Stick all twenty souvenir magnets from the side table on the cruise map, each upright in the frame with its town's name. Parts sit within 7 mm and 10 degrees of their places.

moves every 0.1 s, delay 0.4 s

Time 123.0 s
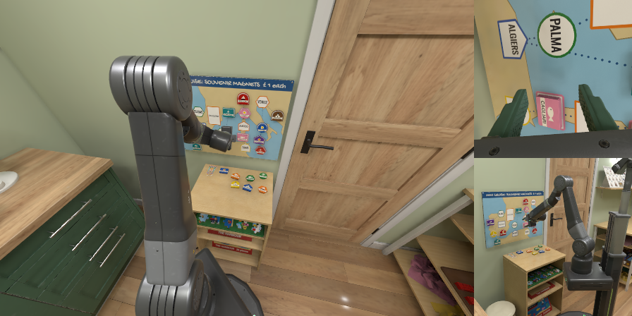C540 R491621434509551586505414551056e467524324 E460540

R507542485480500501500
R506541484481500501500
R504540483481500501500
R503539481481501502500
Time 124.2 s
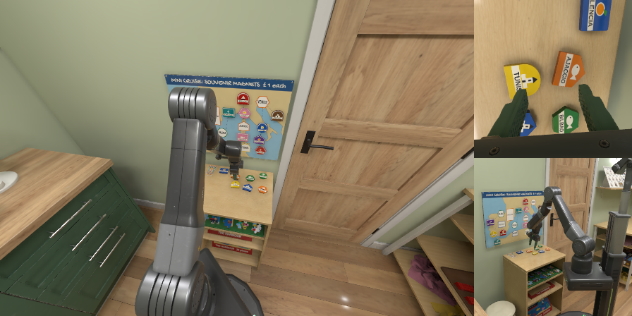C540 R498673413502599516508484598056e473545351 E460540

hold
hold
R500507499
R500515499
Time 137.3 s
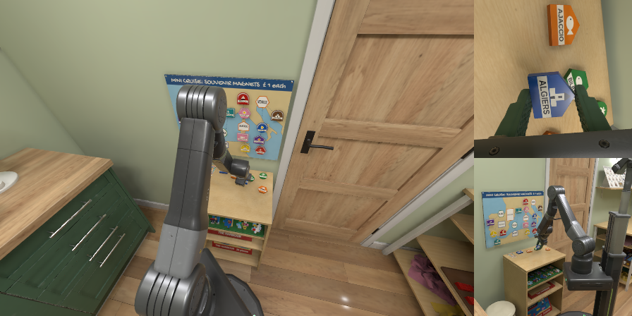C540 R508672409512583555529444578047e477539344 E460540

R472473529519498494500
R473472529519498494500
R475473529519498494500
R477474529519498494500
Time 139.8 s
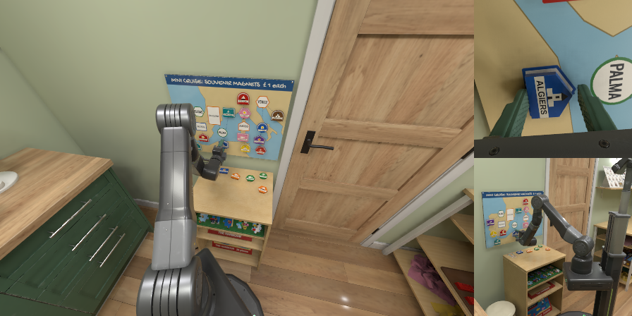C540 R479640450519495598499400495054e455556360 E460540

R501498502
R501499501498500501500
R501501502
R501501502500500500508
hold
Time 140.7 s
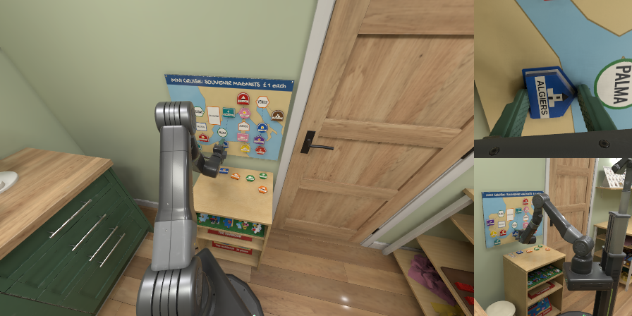C540 R479641452519501598500400501054e456555359 E460540

hold
hold
R498499490496500502500
R497499482491500503500
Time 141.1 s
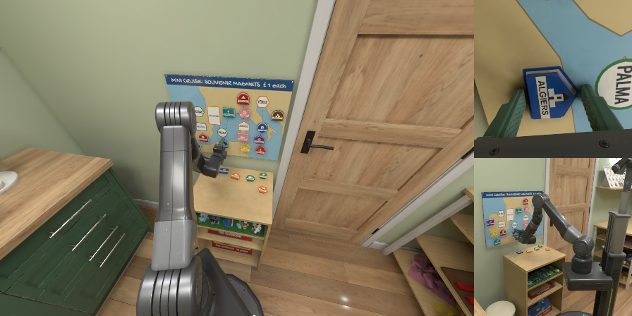C540 R479641452519501598500400501062e456554359 E460540

R501502478488501504500
R508508478486502506495
R514513477484502507500
R519515476482502507500
R523517477481502507500
R526519477481502507500
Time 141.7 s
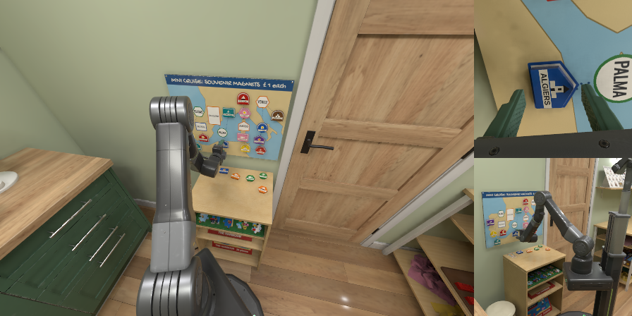C540 R480642445519516597505401515062e457546353 E460540

R529520477482501507500
R531520476482501506500
R533520476481501505500
R534520477481501505500
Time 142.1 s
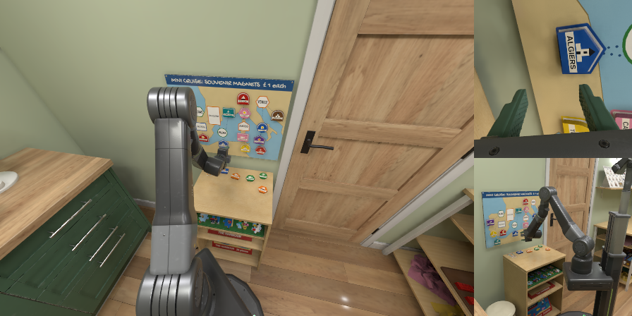C540 R490650435519545587517411543057e463539346 E460540

R535520477481500505500
R536520476481501505500
R536519476481502504500
R536519476480502503500
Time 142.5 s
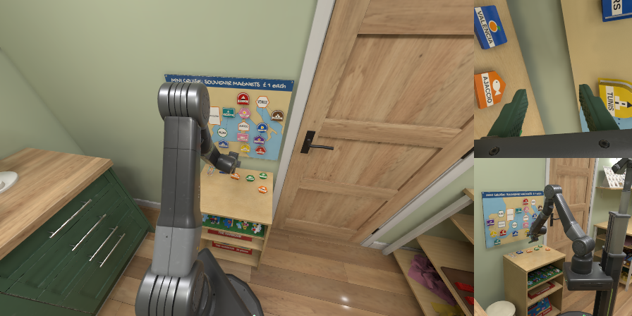C540 R502658426515566573524425562057e473538343 E460540

R534518476480502503500
R531516477481503503500
R527514477482504504500
R524514477482504505500
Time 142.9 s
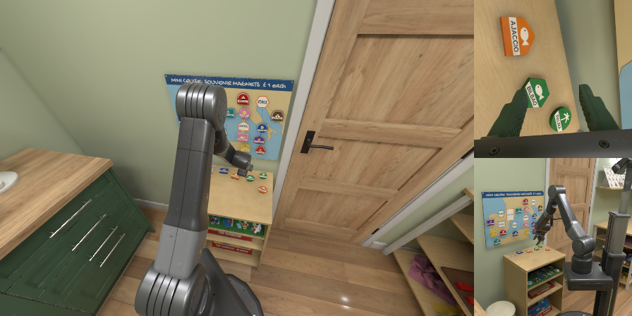C540 R517667417511585552530447580057e483540344 E460540

R521513479482503505500
R518511480484503505500
R513508483487503504500
R509505487490502503500
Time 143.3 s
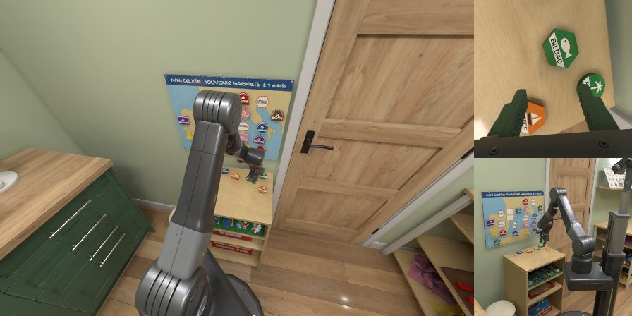C540 R530674407508596526536473590057e492545347 E460540

R504503493494501502500
R502500497
hold
hold
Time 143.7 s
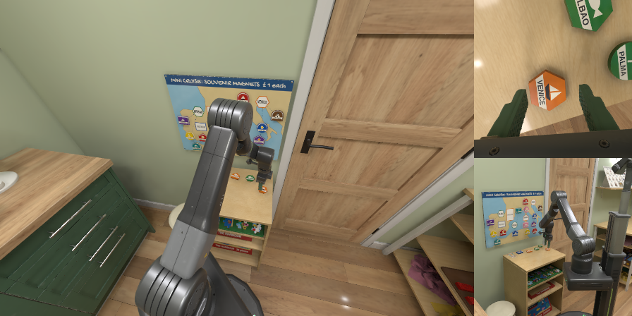C540 R537678400501600504541496591057e497551350 E460540

R499500499
hold
R499504500
R499511500
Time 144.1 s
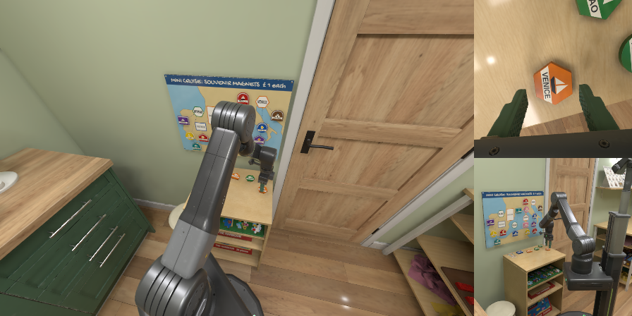C540 R538679398500600500541500591057e498552350 E460540

R499516500
R499514499
R499508499
R499503499
hold
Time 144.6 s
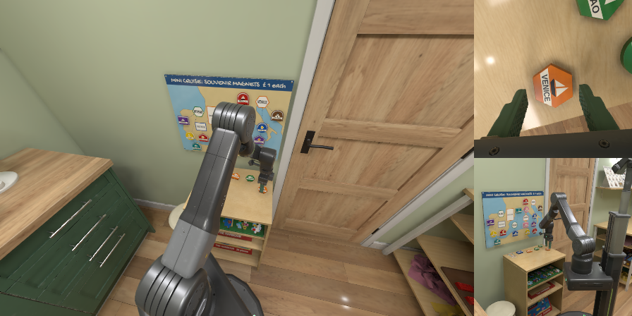C540 R538682399500600500541500591057e498554352 E460540

R500499499500500500460
R500499499500500500460
R500499499500500500460
R500499499500500500460
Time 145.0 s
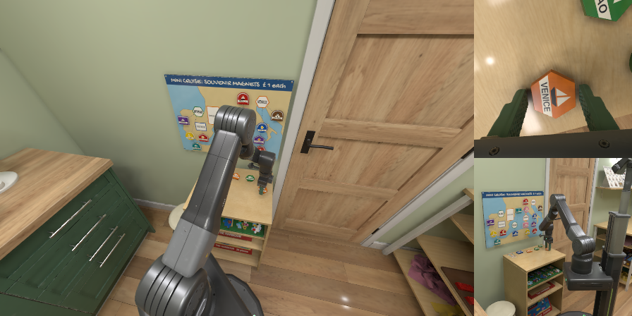C540 R537686399500600500541500591057e499556353 E460540

R500499499500500500490
R499499499500500500490
R499500499500500500490
hold
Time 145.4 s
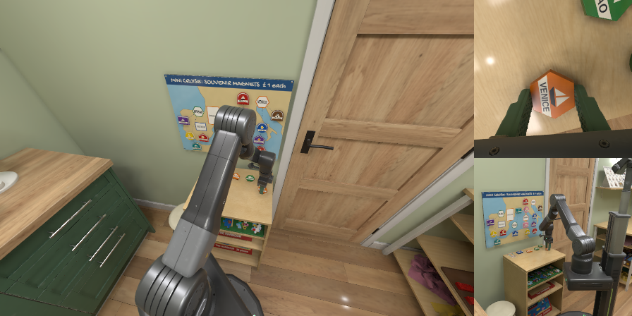C540 R537686398500600500541500591046e499556353 E460540

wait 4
R500491500505500498500
R499480501510499496500
R496463507514499494500
R492451514516499493500
R489445519518498493500
R488445520518498493500
R488445521518498493500
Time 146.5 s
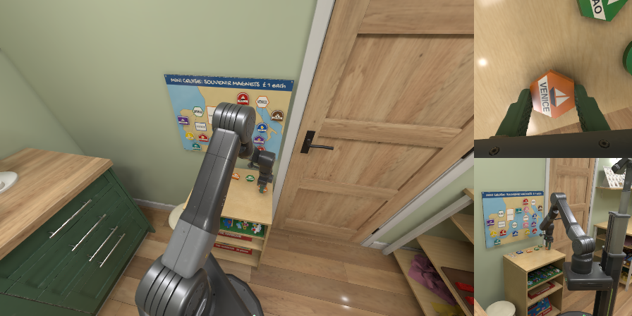C540 R537680399504599509540490591046e496548347 E460540

R487445521518499493500
R487445521519499492500
R489445521519498492500
R492444521518498493500
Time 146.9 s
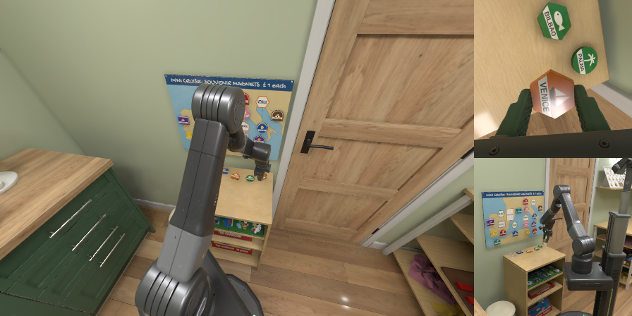C540 R532654409515591538535459584046e486533335 E460540

R495443520518498494500
R496442518519497494500
R497442516520497495500
R496445514519497495500
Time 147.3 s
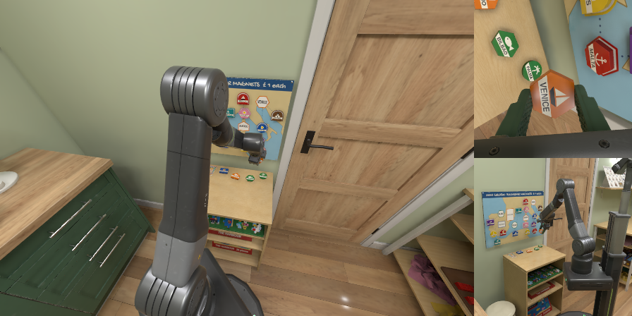C540 R528631418523576561527435571046e479524323 E460540

R495450513519497494500
R493451513519498494500
R494451513519498494500
R499451513519498494500
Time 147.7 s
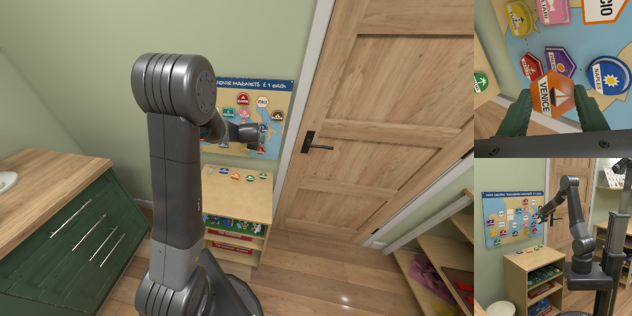C540 R526606425525554580519416551046e475520314 E460540

R505454514519497494500
R512458514519496494500
R515466513518496494500
R511480514515496495500
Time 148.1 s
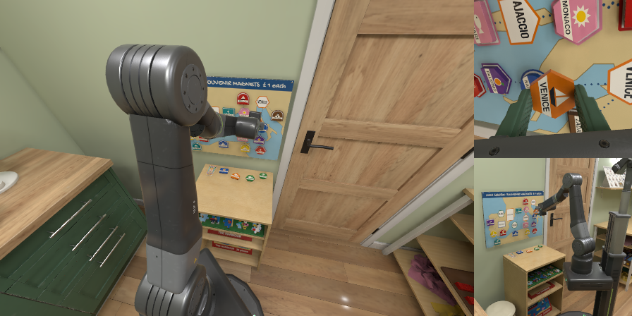C540 R525588431525531592511405529046e474518310 E460540

R505493514512496496510
R501500509507497498507
R500500502
hold
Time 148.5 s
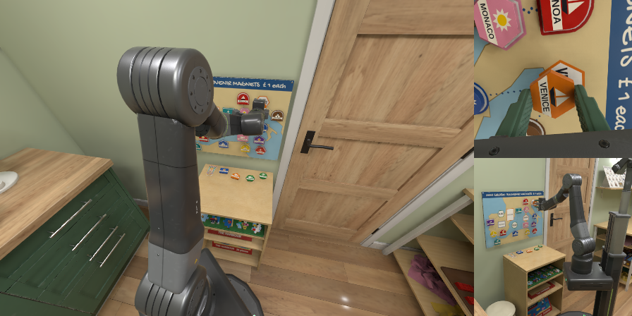C540 R530571438521501598501400501046e478520315 E460540

hold
hold
hold
hold
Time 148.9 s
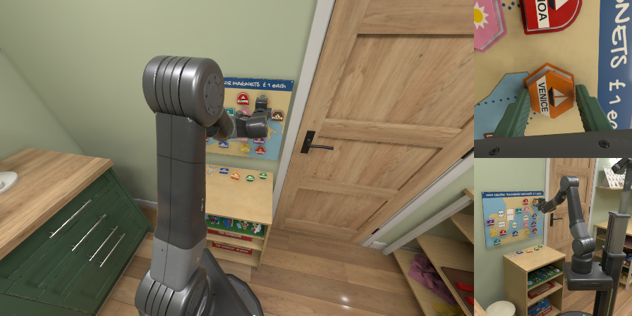C540 R531571440519495598499400495056e479522318 E460540

hold
hold
hold
R499500499
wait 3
R499499501497500500500
R499498503494500501500
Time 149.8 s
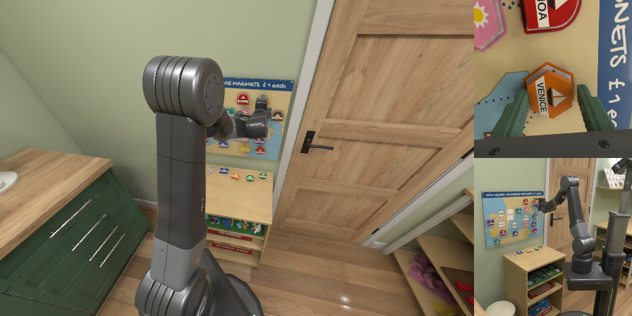C540 R531572440519495598499400495053e480522318 E460540

R500498502
R500499501498500500500
R500500502499500500500
R500501502500500500508
hold
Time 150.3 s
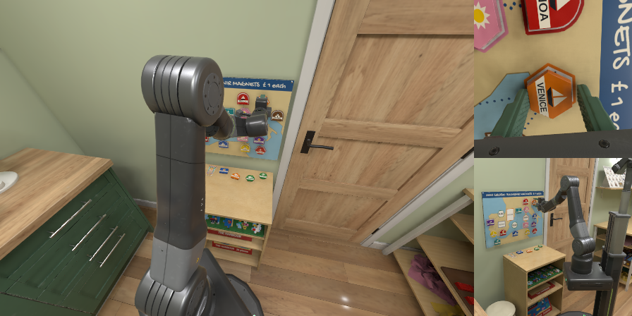C540 R531572441519500598500400500053e479522317 E460540

R499500500
R499499499
hold
hold
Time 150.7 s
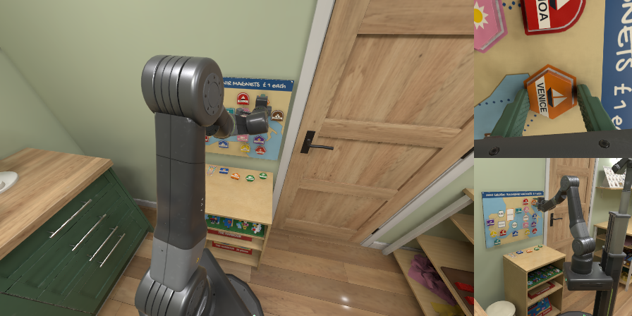C540 R531572442519501598500400501053e479522318 E460540

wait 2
R498499490498504503500
R495501482495507506500
R489512479491507508500
R485528481487506510519
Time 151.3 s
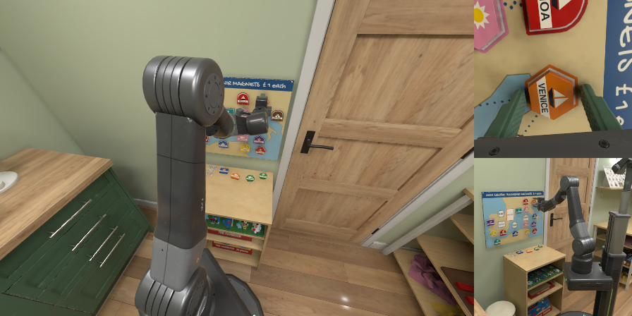C540 R531572442519502598501400502061e479522318 E460540

R480541485485503511500
R477546487484500510500
R476550490482498507500
R476548493481496505500
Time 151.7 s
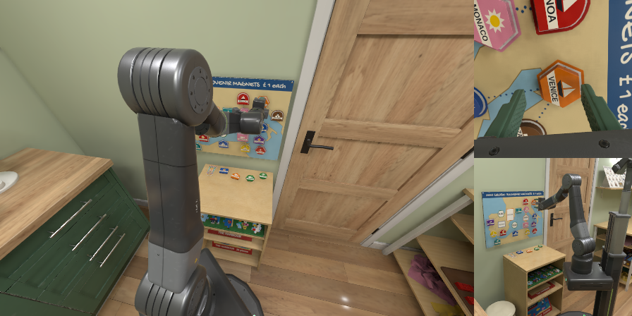C540 R527578435527516595512402513061e474518311 E460540

R477544496482495504500
R479539498483496504500
R478539499483497503500
R475544500482497502500
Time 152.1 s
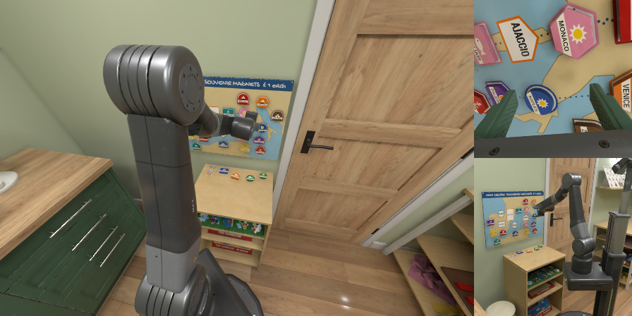C540 R516601431520545587522411541080e472518312 E460540

R472549500481497502500
R471551500481497502500
R471552499481497502500
R472552499481498503500
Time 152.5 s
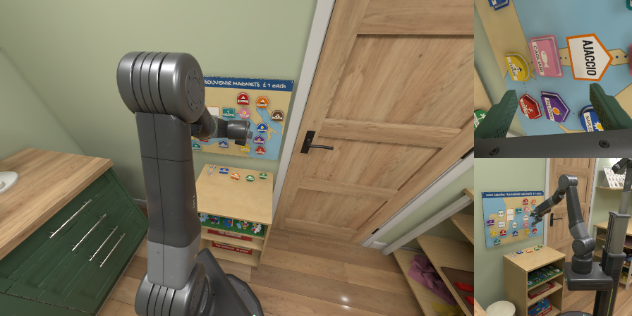C540 R508617430515564575523424561080e471522320 E460540

R472551500481498503500
R473551500480497503500
R474550501481497503500
R475548501481497503500
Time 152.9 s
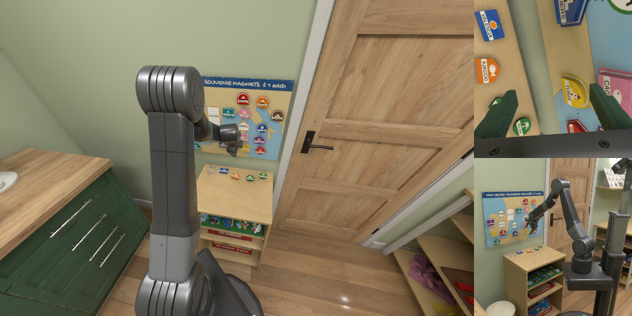C540 R495643431509585551523448582080e468529333 E460540

R478545501481497503500
R480541501481497503500
R485535502483497502500
R489528504486497502500
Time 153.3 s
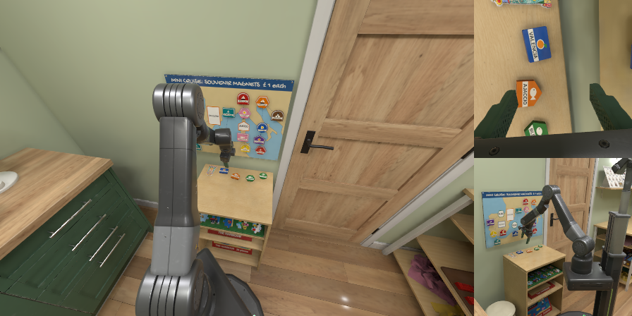C540 R485662431504596528521471593080e465542349 E460540

R493516503491498501500
R497505501
hold
hold
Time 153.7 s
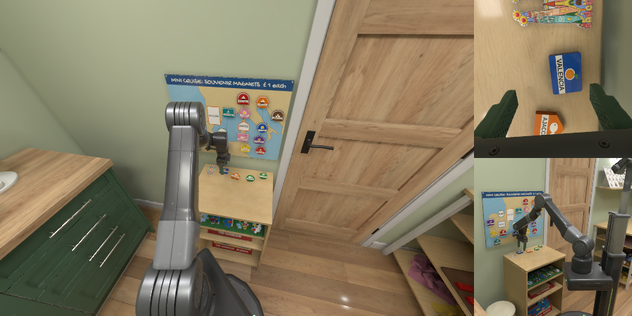C540 R478678432501600503517497598080e462558362 E460540

hold
hold
hold
R501499500
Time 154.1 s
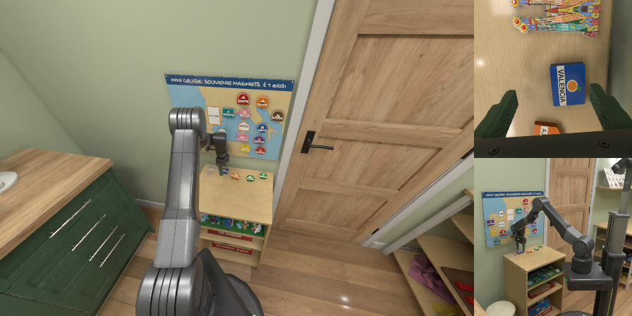C540 R478679433500600500517500599080e462561364 E460540

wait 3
R500507500
R500514501
R500515501
R500511500
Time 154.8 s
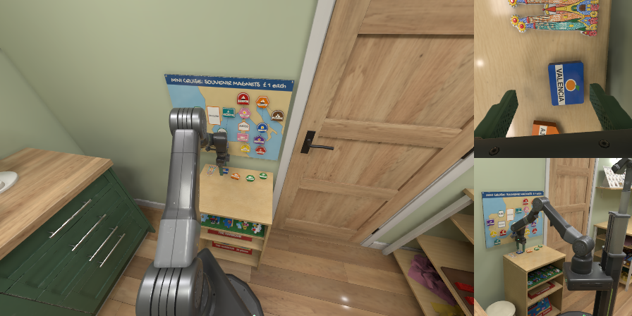C540 R478679433500600500517500599080e462561364 E460540

R500506499
hold
hold
R500499498500500500460
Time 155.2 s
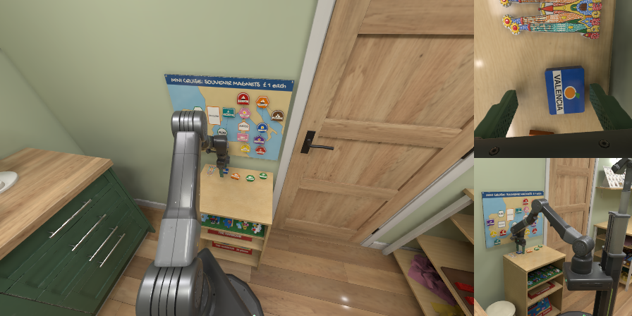C540 R478685434500600500517500599080e462565366 E460540

R500499498500500500460
R500499499500500500460
hold
R500499499500500500460
R500499499500500500460
R500499499500500500490
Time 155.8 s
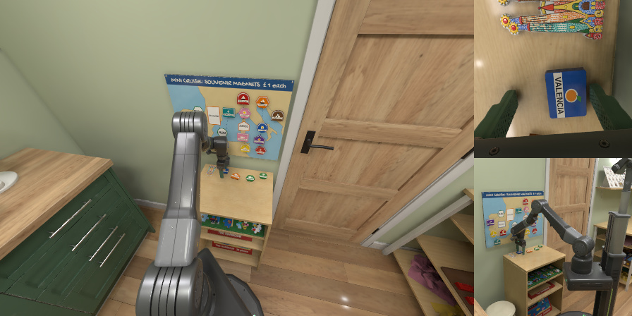C540 R478686434500600500517500599059e462565366 E460540

R500499499500500500490
R500499499500500500490
hold
hold
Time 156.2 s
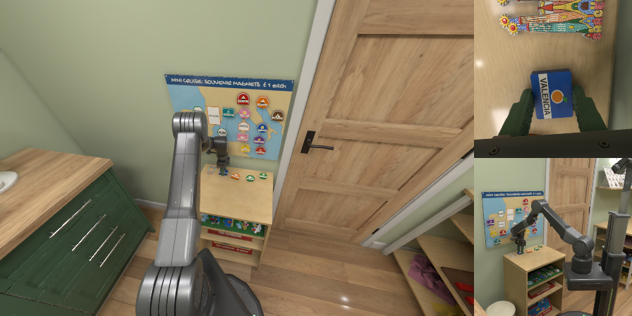C540 R478686434500600500517500599041e462565367 E460540

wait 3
R499490495505500500500
R499481492510499500500
R503477493515499500500
R509480495518499499500
R513482496520499499500
R514482496520499500500
